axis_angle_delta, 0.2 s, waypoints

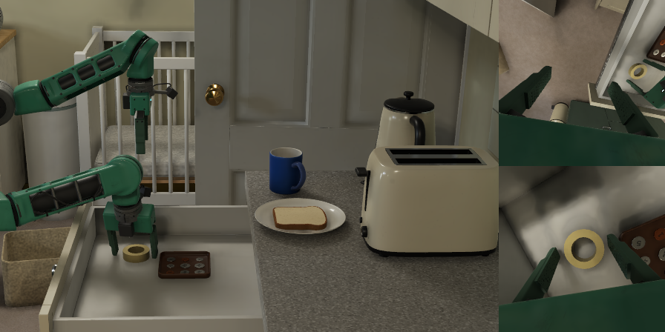R 374 49 14, 6 34 -94, 98 -17 -1, 86. L 381 286 213, 0 0 -100, 0 -100 0, 104. Base. Camera 535 -1774 884, 6 94 -34, 100 -5 2

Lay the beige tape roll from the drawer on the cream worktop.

right position: 0.0 0.0 0.0; gripper: 5.4
left position: 0.0 0.0 0.0
